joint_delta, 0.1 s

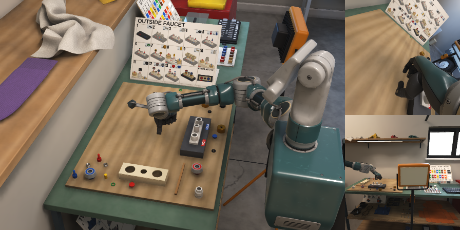R joints 48 62 -57 88 37 -99 111, 513 -470 69, -1 -1 -100, -2 -100 1, 15, tips 17 25 106, 18 66 107, 6 44 73, -10 41 66, -21 40 59. Torso joints 790. Base. Camera 174 823 1152, 18 -78 -60, -97 -22 0

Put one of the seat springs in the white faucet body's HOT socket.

R524468479503472549411496t500504500i500497500m500500499r500500499l500500499 B500500500
